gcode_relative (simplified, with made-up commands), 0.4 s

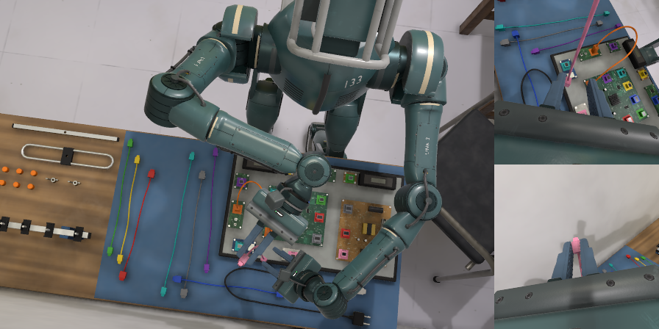R 538 -117 458, 82 -47 -32, -50 -87 -1, 13. L 530 -52 166, -36 -61 -70, -86 50 0, 34. Base. Camera 565 -121 1420, -21 -2 -98, -15 99 1

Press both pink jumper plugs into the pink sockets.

T1 G91 G1 X0.0 Y0.0 Z0.0 A0.0 B0.0 C0.0 S0.0
